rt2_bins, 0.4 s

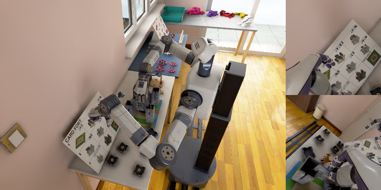R 384 148 203, 0 3 -100, -18 98 3, 0, tips 15 40 125, 24 55 126, 7 55 125, -10 43 56, -22 41 51. L 463 479 297, 0 0 -100, -99 13 0, 74, tips 15 -3 124, 24 -91 126, 7 -91 125, -10 -40 66, -21 -39 59. Base. Camera -45 977 1060, 35 -67 -65, -90 -44 -2

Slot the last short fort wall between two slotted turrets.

0 128 128 123 128 128 128 255 128 128 128 128 128 128 128 128 128 128 128 128 128 128 128 128 128 128 128 128 128 59 128 128 128 128 128 128 128 128 128 128 128 128 128 128 128 128 128 128
